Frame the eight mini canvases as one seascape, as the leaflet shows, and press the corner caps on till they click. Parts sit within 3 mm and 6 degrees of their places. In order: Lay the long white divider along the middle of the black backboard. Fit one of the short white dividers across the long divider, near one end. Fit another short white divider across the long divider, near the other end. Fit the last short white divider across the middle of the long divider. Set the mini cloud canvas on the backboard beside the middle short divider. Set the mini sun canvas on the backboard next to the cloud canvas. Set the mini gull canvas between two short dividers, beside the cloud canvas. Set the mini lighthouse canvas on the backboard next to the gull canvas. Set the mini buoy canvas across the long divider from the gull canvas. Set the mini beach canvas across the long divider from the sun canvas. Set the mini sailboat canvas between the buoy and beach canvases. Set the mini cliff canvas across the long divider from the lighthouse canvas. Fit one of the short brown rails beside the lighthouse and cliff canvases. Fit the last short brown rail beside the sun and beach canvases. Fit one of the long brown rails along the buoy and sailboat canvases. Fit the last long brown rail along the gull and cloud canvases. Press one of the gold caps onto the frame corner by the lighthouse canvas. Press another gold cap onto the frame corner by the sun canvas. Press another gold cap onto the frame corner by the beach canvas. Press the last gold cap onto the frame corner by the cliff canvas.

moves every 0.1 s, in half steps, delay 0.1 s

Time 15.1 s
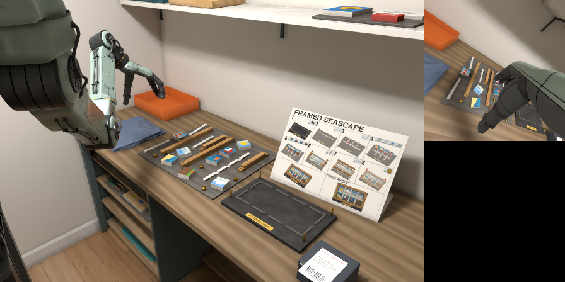C528 R426616557500600500583500556115t519487648i527625649m505626650r484626645e412610468

hold
Rm500498500
Ri497500500m500477498r500488501
Ri495500500m501448482r500451492
Ri493500499m502435455r502430465
Rm502453450r503440438
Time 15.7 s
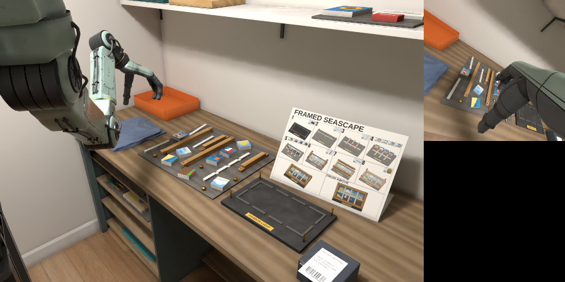C528 R426616557500600500583500556099t519487648i524624649m506586640r483592643e412610468

Rm502480464r504472445
hold
Rm500498492r500500491
Rm500500494r500500497
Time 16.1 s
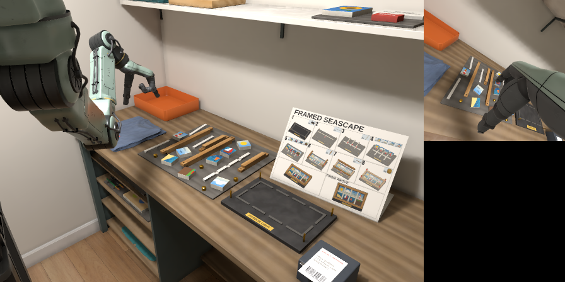C528 R426616557500600500583500556081t520487647i520621650m508553595r487549582e412610468

Rm500500496 B503500503
B510500512
B520500523
R502502503 B529501534
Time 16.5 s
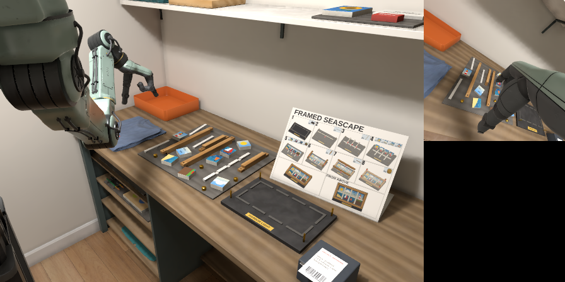C528 R424615559500600500582500558081t520487647i520621650m508553590r487549580e412610469

B537501544
R499502503 B543502551
B547503556
B550503559
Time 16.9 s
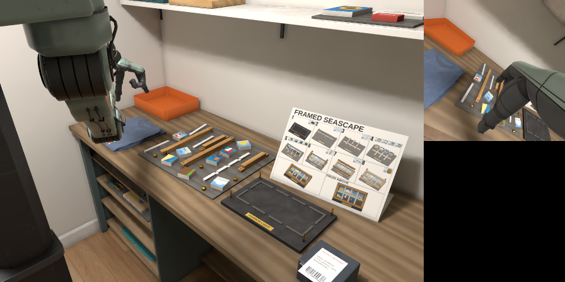C528 R412616571500600500572500569081t520487647i520621650m508553590r487548580e413610479

B551503558
B551503558
B547502554
B542502548
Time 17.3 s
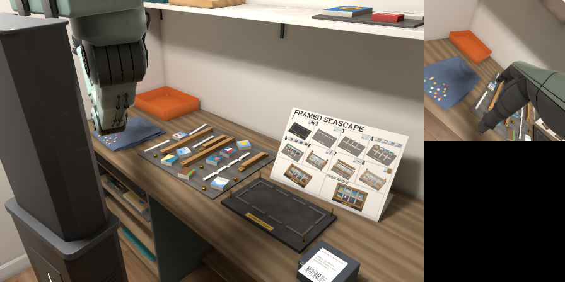C528 R395616583500600500559500581081t520487647i520621650m508553590r487548580e412610493

B535502541
B527501531
B518501519
R502498499 B508500510
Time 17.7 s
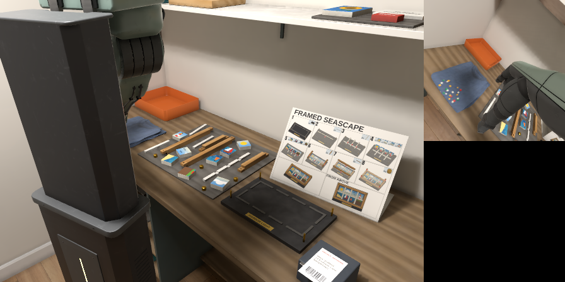C528 R383616590500600500549500587081t520487647i520621650m508553590r487548580e410610503

R503498498 B503500506
B504500512
B507501523
R499502503 B511501533
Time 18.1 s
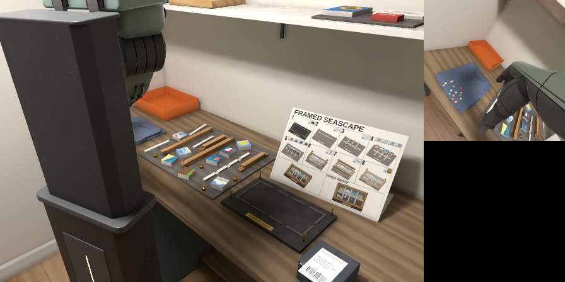C528 R379615589500600500546500589081t520487647i520621650m508553590r487548580e409610504

R498502504 B515501541
B517501547
R499500498 B519501553
B521502558
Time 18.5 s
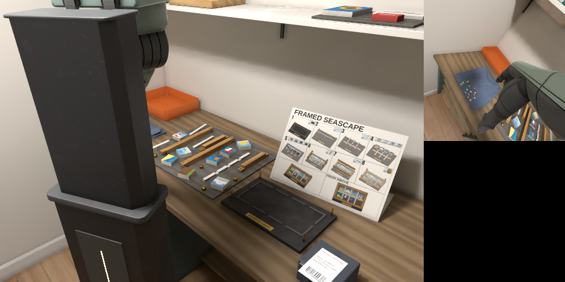C528 R359616585500600500534500594081t520487647i520621650m508553590r487548580e402610505

R499500498 B522502561
B522502560
B522502559
B522502557
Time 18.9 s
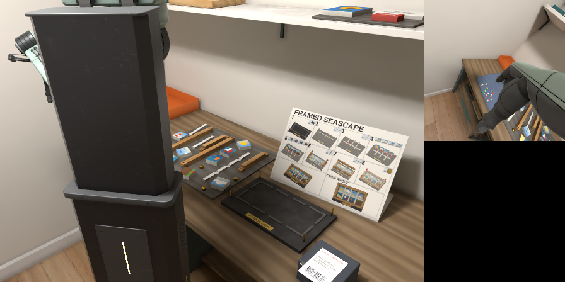C528 R333616575500600500515500599081t520487647i520621650m508553590r487548580e391610504

B520501553
B517501548
B515501542
B512501535
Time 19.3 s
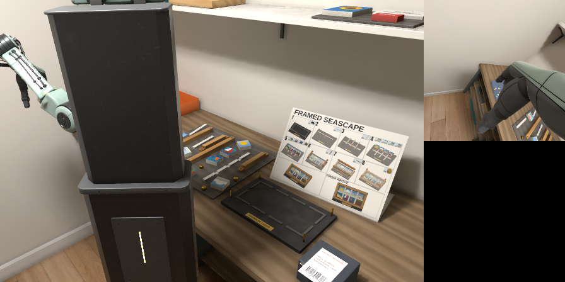C528 R314616563500600500499500600081t520487647i520621650m508553590r487548580e381610502

B508501525
R503498501 B505501515
R504498502
hold
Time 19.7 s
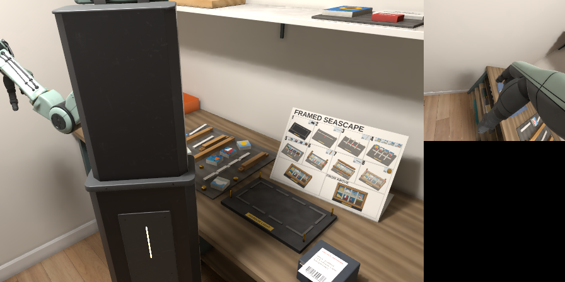C528 R307616558500600500493500600081t520487647i520621650m508553590r487548580e377610501

hold
hold
hold
hold
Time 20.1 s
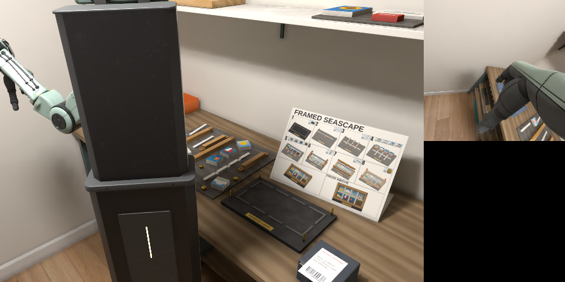C528 R307616558500600500493500600081t520487647i520621650m508553590r487548580e377610501

hold
R520500502500494500500t500501500i499500500
R540500505500486500500t500504501i500497500
R563504505500480500500t500507501i500494500
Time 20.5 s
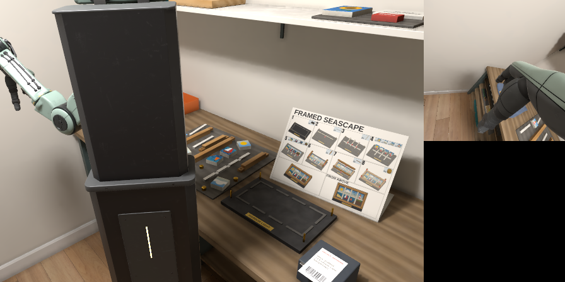C528 R310616558500600500489500599080t520488648i519620650m508553590r487548580e378611501

R583508508500476500500t500509501i500491500
R596512507500472500500t500510501i500490500
R601516507499472498500t500511500i500490500
R602522506497474499500t500511500i500489497
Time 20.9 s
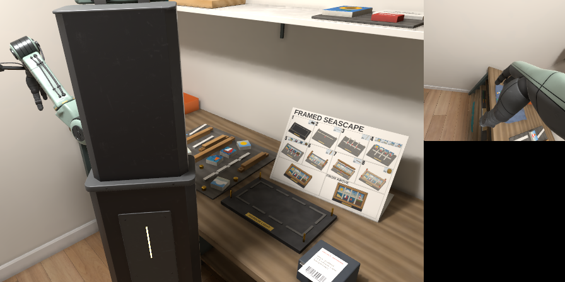C528 R328618560500600501470499595063t520499649i520609650m508553590r487548580e391622502

R601528504497476499500t500510499i500489491
R600532503499476498500t500508497i501490486
R600532503499478498500t500509491i502491484
R599534501499480498500t501511483i502492489
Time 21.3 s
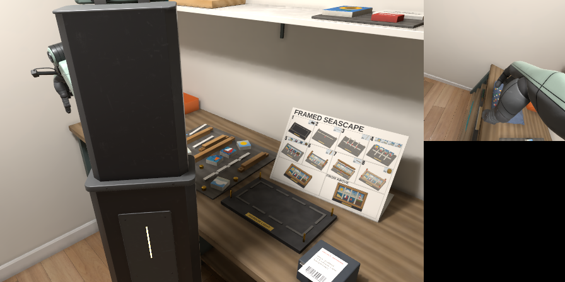C528 R351624560500600500452500588042t520512647i520593638m508553590r487548580e409632502

R598538499499482498500t502509483i502491495
R598540499500482500500t501508489i501490499
R596542498500484500500t501508496i501495500
R595544497499486498500t500510499i500495500
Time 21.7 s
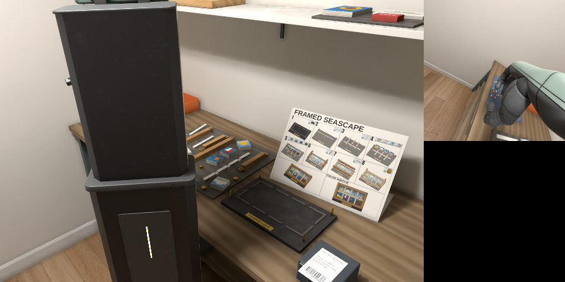C528 R373632560499600501440499580024t522524629i523582631m508553590r487548580e428640496

R595544497499486498500i500497500
R594546495499486498500t500503500
R594546495499488498500t500501500
R594546495499490498500t500501500i500499500
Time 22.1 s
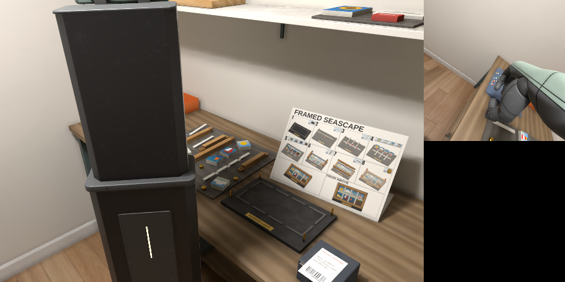C528 R394642559500600500431500573014t522532629i523578631m508553590r487548580e442644485

R593546493499490498500
R594548490499492498500t501502499i501496499m500500499r500500499
R594548490499492498500t500501500i500499500m500500499r499500500
R594546490501492497500t500501500m500499500
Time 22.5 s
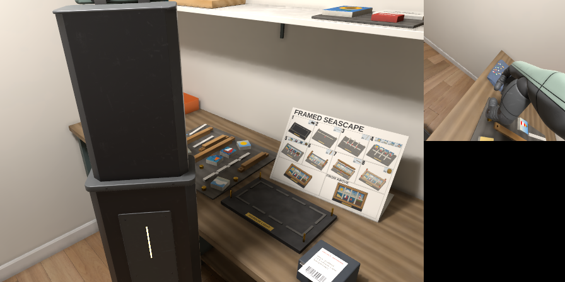C528 R415653558499600500426500568011t522534629i524576630m508553589r487549579e449645473

R594544490501494497500t500501500m500500501r500500501
R594544490499496498500i500501500
R595544489499496498500
R594542488
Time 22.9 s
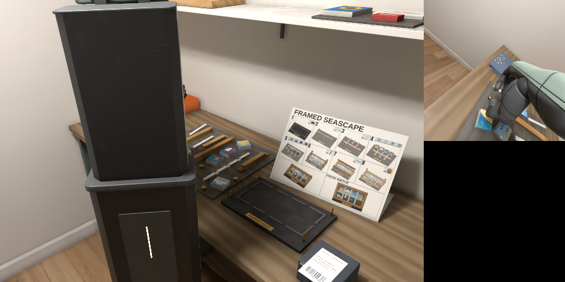C528 R436663556499600500423499564011t522535629i523577631m508552590r487548580e448645466

R596542487498498497500
R597540484498498497500
R597536484
R599534485
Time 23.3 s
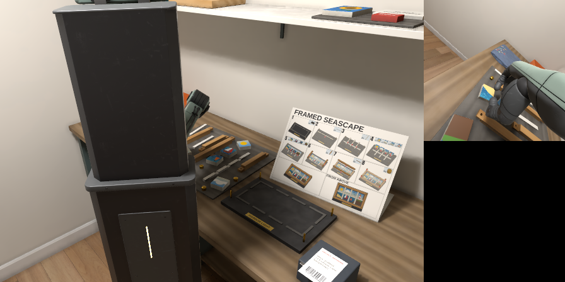C528 R457672552498600501422498563011t522535629i523578631m508552590r487548580e446645466

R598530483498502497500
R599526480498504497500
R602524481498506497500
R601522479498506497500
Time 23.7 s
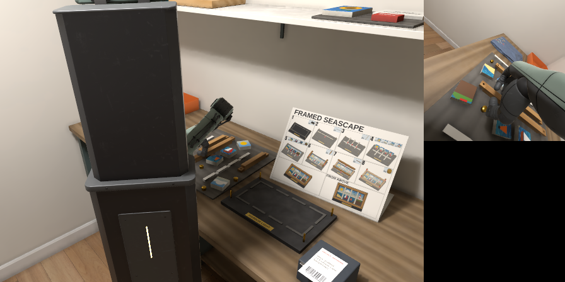C528 R479678548498600501423498564011t522535629i523578631m508552590r487548580e449645472

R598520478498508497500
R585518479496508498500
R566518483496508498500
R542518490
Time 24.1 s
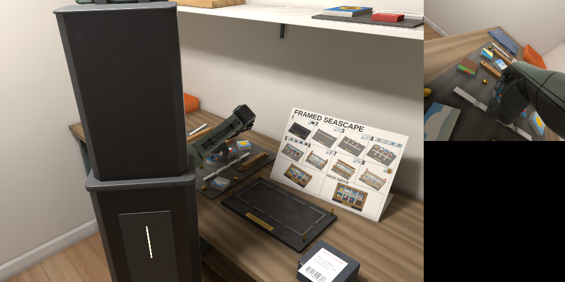C528 R499683544498600501427498569011t522535629i523578631m508552590r487548580e457645477

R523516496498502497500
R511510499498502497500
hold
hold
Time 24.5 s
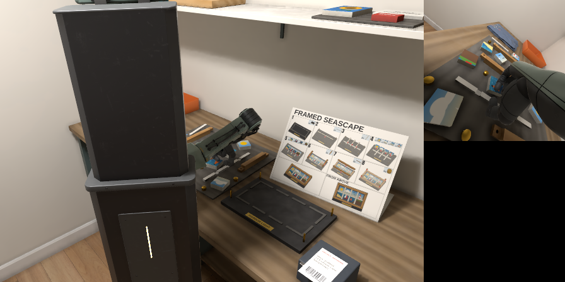C528 R504686543500600500429500570011t522535629i523578631m508552590r487548580e459645478

hold
R512500489
R524500477
R524498477
R520498482499502498500
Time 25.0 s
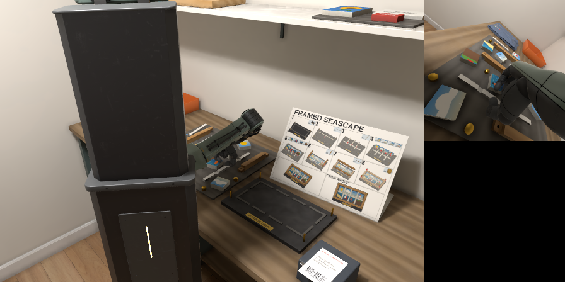C528 R506686540500600500429500570011t522535629i523578631m508552590r487548580e460645478

R511500491
hold
hold
hold
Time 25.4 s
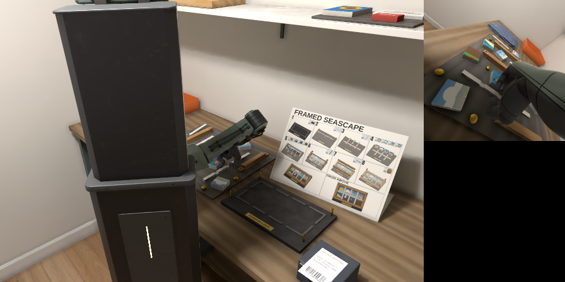C528 R509685538501600500429501571011t522535629i523578631m508552590r487548580e461644478

R500510500
R497522499500498500500
R497530499
R498532501
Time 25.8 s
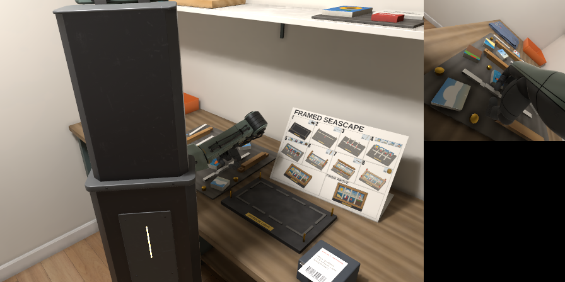C528 R509688538501600500429501570011t522535629i523578631m508552590r487548580e461645478

R490520510
R480506521
R476498523
R476498523
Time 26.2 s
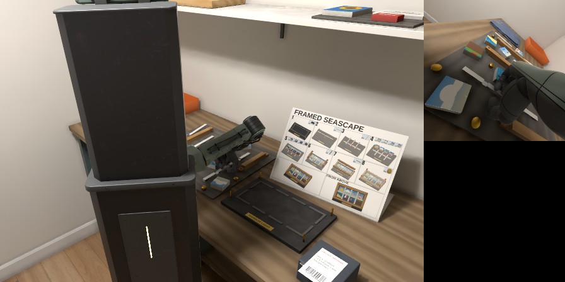C528 R507692540501600499429501570011t522535629i523578631m508552590r487548580e459645478

R476500523
R480500521
R498496504
R516494484
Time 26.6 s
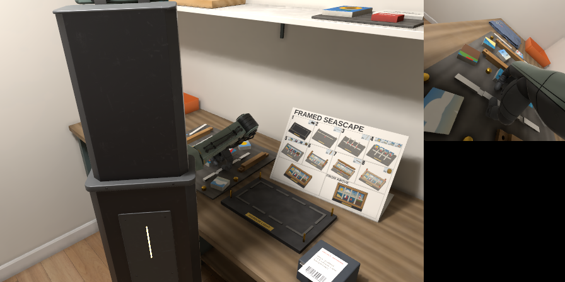C528 R502692545501600499429501570011t522535629i523578631m508552590r487548580e458645478

R516494484
R506498494
hold
hold
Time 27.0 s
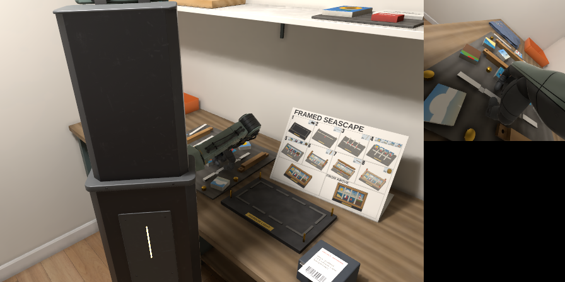C528 R504691543501600500429500570011t522535629i523578631m508552590r487548580e458645477

R500502500
R500506500
R500512500
R498516501t500501500i500498500
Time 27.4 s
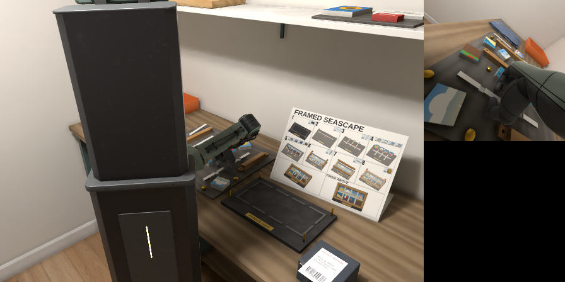C528 R504692543501600500429501570011t522535629i523578631m508552590r487548580e458645478

R498514501t500505500i500495500
R500512500
Ri501495500
Ri501495500
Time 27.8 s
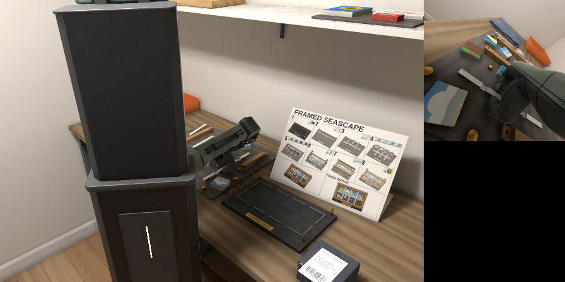C528 R504695543501600500429501570005t522539629i524574631m508552590r487549580e458645477

Rt500501500i501495500
Rt500497500i500499500
Rt500500499i500499499m500500498r500500499
R500500500t500503498i500497498m500499496r500500496
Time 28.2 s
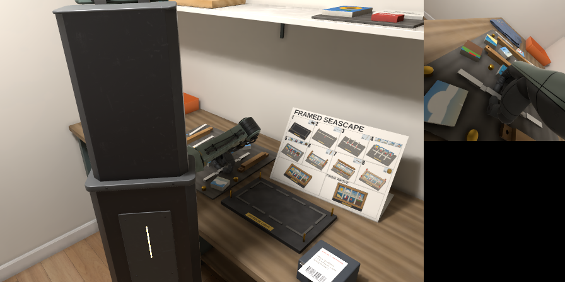C528 R504695543501600500429501570004t522538629i525570631m508552590r487548580e458645477

R500492500i501495497
R500482500i501496498m500500496r500500496
R500470500t501505498i501494498m500500496r500500497
R500464500m500500496r500500497
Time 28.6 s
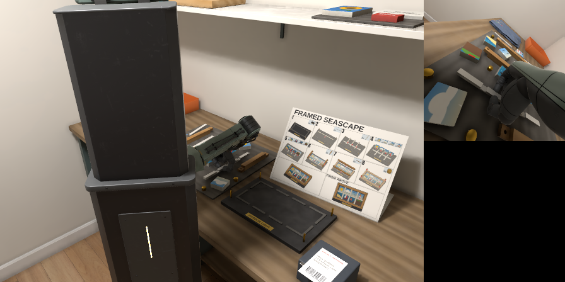C528 R504693543501600500429501570002t522539628i525569630m508552585r487549575e458645477

R500476500m500500496r500500497
R500492500t501506499m500500496r500501497
Rt501506498m500500496r500501497
Rm500500496r500501497
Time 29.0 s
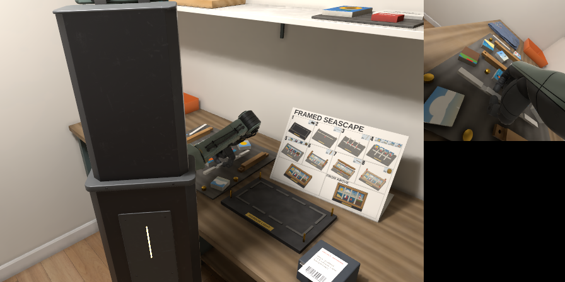C528 R504688543501600500429501570001t522540628i525568630m508552580r487549572e459645478

hold
R500506500m500501498r500501498
R500514500501502502500
R500516500
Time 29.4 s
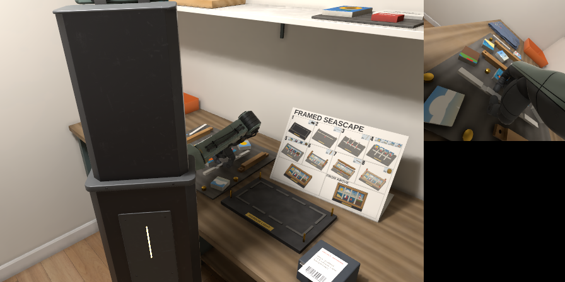C528 R504689543500600500429501570001t522540628i525568631m508553576r487550569e459645478

R500516500m500501499r500501499
R502516499
R500514500
R500514500
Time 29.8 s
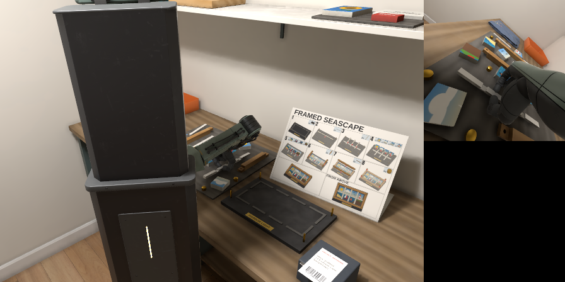C528 R504693543500600500429500571002t522540628i524568631m508554575r487551568e458645477

R500514500
R500508500
R500502500
hold
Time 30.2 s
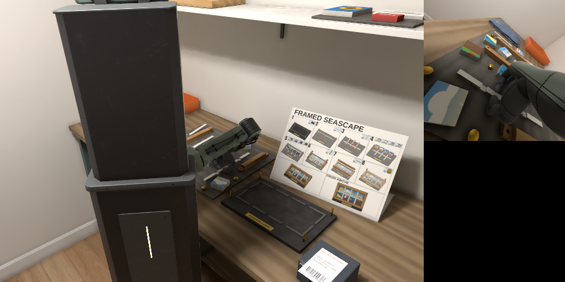C528 R504695543500600500429500571002t522540628i524568631m508554575r487551568e458645477

hold
Rt500503499i500497499
Rt499500500i500499500
Rt500499500i500501500
hold
Rt501499500i500502500
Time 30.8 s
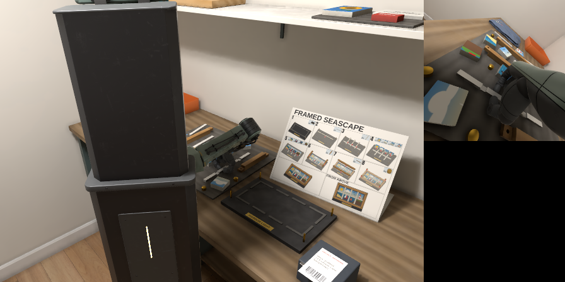C528 R504695543500600500429500571004t522538629i524569631m508554575r487551568e458645477

R500496500
R500484500t500494502i499506500m500500501r500500501
R500476500t500494500i499508500m500499506r500498505
R501482502t500497500i499506500m500498509r500499506
R500494500t500501499m500499510r500499506
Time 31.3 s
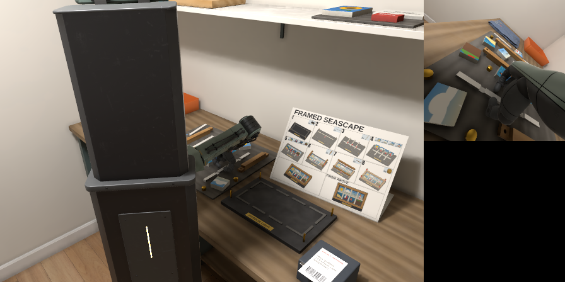C528 R504692543500600500429500571011t523534630i524575631m508553577r487551569e458645477

Rm500500507r500499506
Rm500501505r500499506
R503500501r500499504
R513502511500498500500m500500502
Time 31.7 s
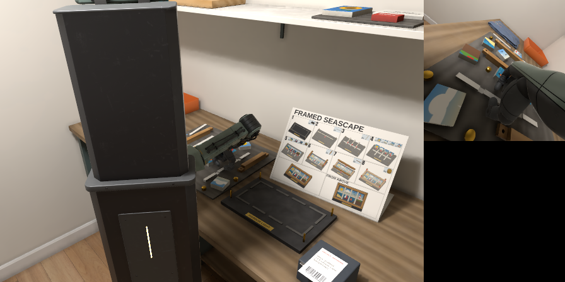C528 R504691543500600500429500571011t522535629i523578631m508552588r487549577e458645477

R522506518500496500500
R516512512r500500501
R506516503t500501500i501498500
R500514500t500505500i501495500
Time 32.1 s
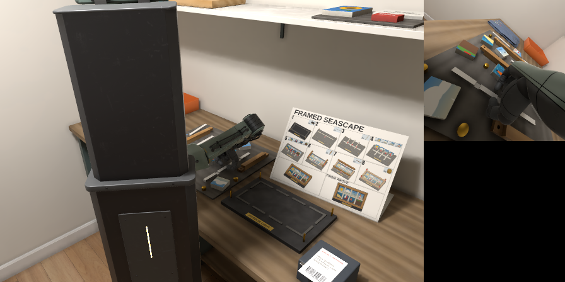C528 R507693545500600500428500570011t522535629i523578631m508552589r487549579e462644480

R497510499i501495500
R500506500i500495500
Ri500495500
Ri500495500
